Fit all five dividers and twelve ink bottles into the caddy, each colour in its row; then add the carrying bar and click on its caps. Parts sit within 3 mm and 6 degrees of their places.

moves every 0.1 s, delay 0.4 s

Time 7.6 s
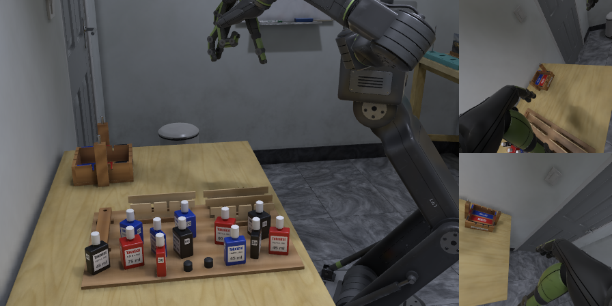C522 R505556637501600500407501536096t515488623i521606624m504606625r487607622l472604602e556520700 L503559542504600503587498451096t515512623i524395624m506394625r490460567l479461560e575542486

L467526481502518500500e470515505
L468530482501518501500e469513507
L470532484500518502500e470511508
L472532486500518503500
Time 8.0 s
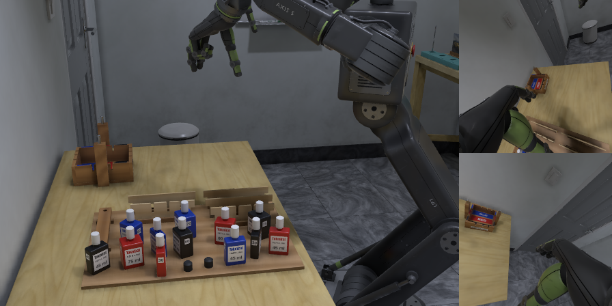C522 R505556637501600500407501536096t515488623i521606624m504606625r487607622l472604602e556520700 L491565535508600505575497434096t515512623i524395624m506394625r490460567l479461560e566547486

L475530489499517503500
L478529490499516504500
Re499500498 L481526491499515505500e476504512
L484522492498514505500e478502512
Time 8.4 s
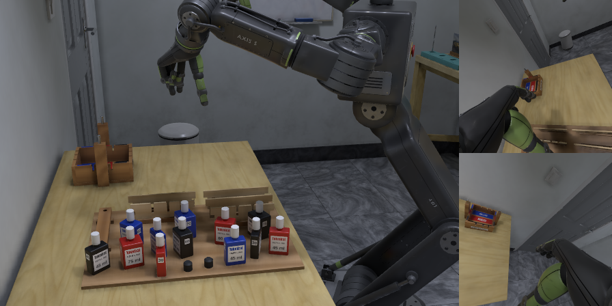C522 R505556637501600500407501536096t515488623i521606624m504606625r487607622l472604602e556520700 L476578526510599506555500416096t515512623i524395624m506394625r490460567l479461560e552552489

R502499501 L487516493498512504500e481501511
L490514495498509503500e484501509
L492510496498507503500e488501507
L495506498498505503500e491501505
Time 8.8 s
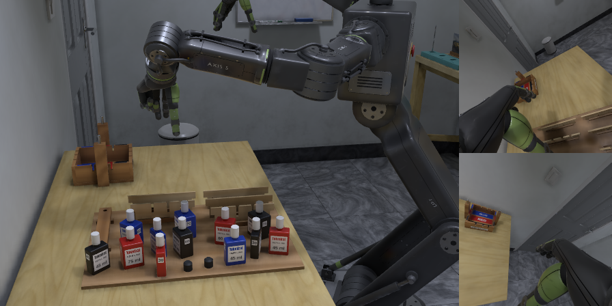C522 R505556637501600500407501536096t515488623i521606624m504606625r487607622l472604602e556520700 L466592521506600504532502405096t515512623i524395624m506394625r490460567l479461560e541556495

L499502499499503502500e495500503
L501499500
hold
hold
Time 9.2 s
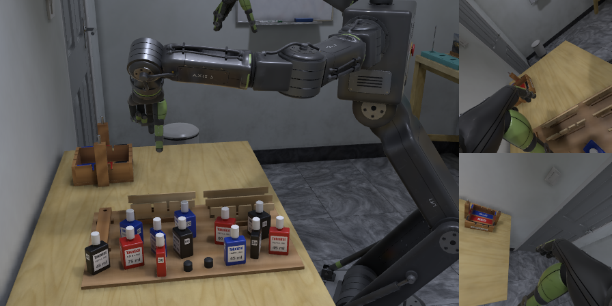C522 R505556638501600500407501536096t515488623i521606624m504606625r487607622l472604602e556520700 L460599518501600501517500401096t515512623i524395624m506394625r490460567l479461560e533556499

hold
hold
L502497502
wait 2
L502498501
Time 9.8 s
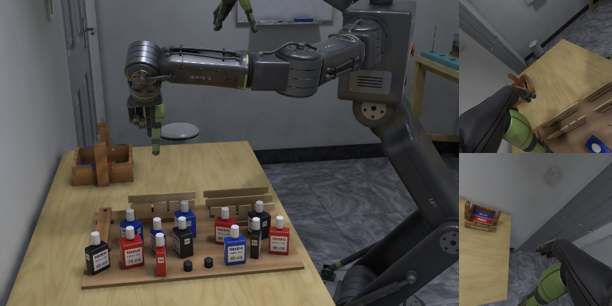C522 R505556638501600500407501536096t515488623i521606624m504606625r487607622l472604602e556520700 L459600518500600500515500401096t515512623i524395624m506394625r490460567l479461560e533556499

hold
L502499501t500497501i500504501m500504500
L502509500501500500500t500488501i500515501m500512500
L502522500502500500500m500512500
L501534499503500501500t500487500i500511500m500512500
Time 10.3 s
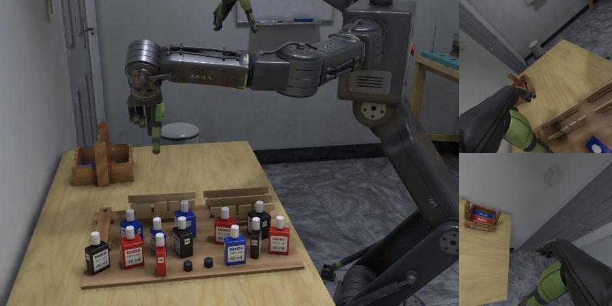C522 R505556637501600500407501536096t515488623i521606624m504606625r487607622l472604602e556520700 L459599518500600500515500401096t515512623i524395624m506394625r490460567l479461560e533556499

L501542499504500501500t500489500i500511500m500512500
L502538500504500501500t500487500i500512500m500512500
L502529501t500486500i500511500m500512500
L502516501t500488500i500512500m500512500
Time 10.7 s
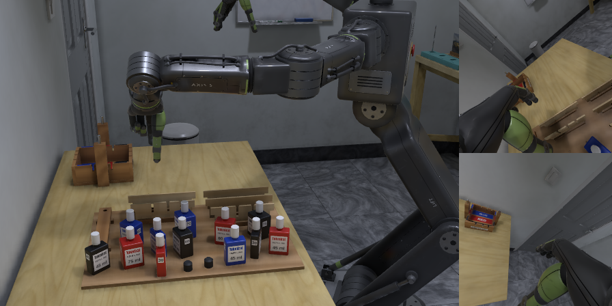C522 R505556638501600500407501536096t515488623i521606624m504606625r487607622l472604602e556520700 L459606518500600502515502401079t515501624i524409626m506405625r490460567l479461560e533557499

Lt500490500i500512500m500512500
Lt500491500i500513500m500512500
L501498500t500491500i500506500m500512500
Lt500490500i500506500m500505500
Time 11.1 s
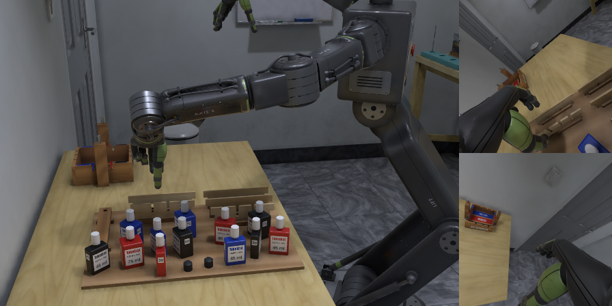C522 R505556637501600500407501536096t515488623i521606624m504606625r487607622l472604602e556520700 L460622518499600507515507401047t515484624i524423626m506421625r490460567l479461560e532561500

Lt500497500m500505500
Lt500496500
Lt500498499i500503499m500502499r500499499
L503505502500500499500t500498500i500501500m500501500
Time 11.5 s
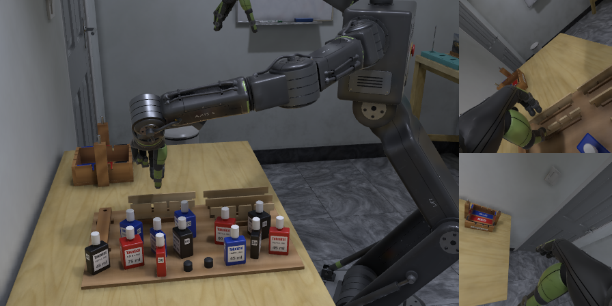C522 R505556638501600500407501536096t515488623i521606624m504606625r487607622l472604602e556520700 L459622518499600507515507401024t515474625i524435626m506435625r490460567l479461560e532562500

L503513502t500496499i499502499m500502499
L503519502500500499500t501492498i499504499m500505499r500500497l500500498
L502520502t500499500i500499500m501500500r500501500l501500500
L502521501r500500501e493506506
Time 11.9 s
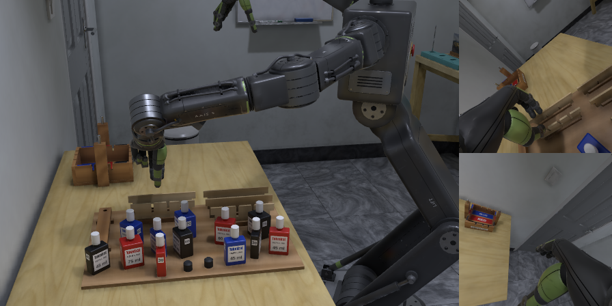C522 R505556638501600500407501536096t515488623i521606624m504606625r487607622l472604602e556520700 L460623518500600507515507401017t515470624i524439625m506437625r490460566l479461560e532562500

L502521501m500497501l500500501
L501518501
L501516501
L501510501
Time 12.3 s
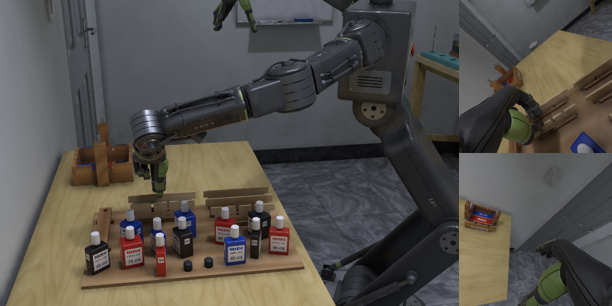C522 R505556638501600500407501536096t515488623i521606624m504606625r487607622l472604602e556520700 L460631519501600507515507401011t516466623i523440625m506440625r490460565l479461559e531564502

hold
hold
L502498501
Lt500498500i500502500m500502500
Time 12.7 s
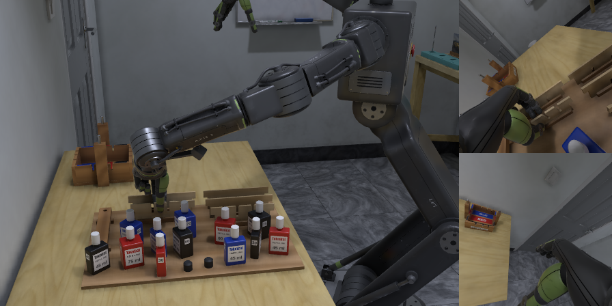C522 R505556637501600500407501536096t515488623i521606624m504606625r487607622l472604602e556520700 L460640519501600507515507401015t515468624i524438625m506438625r490460566l478461560e528567504

Lt500496499m500502499r500500499
L502498501t500498500i500502500m500502500
Lt500496500i500505500m500505500
Lt500498501i500505500m500504501
Lt500497500i500505500m500505500
Lt500496500i500505500m500505500
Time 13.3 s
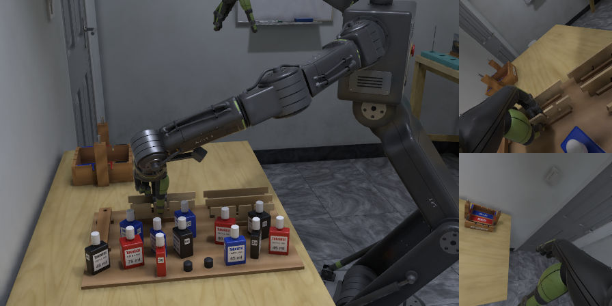C522 R505556638501600500407501536096t515488623i521606624m504606625r487607622l472604602e556520700 L460640519501600507515507401013t515467624i524439625m506439625r490460566l478461560e528568504

Lt500496500i500505500m500505500
L502497500t500498500i500505500m500505500
L502486500t500496499i499502499m500501499
L501472501t501491497i499503498m500502498r500500498l501500498
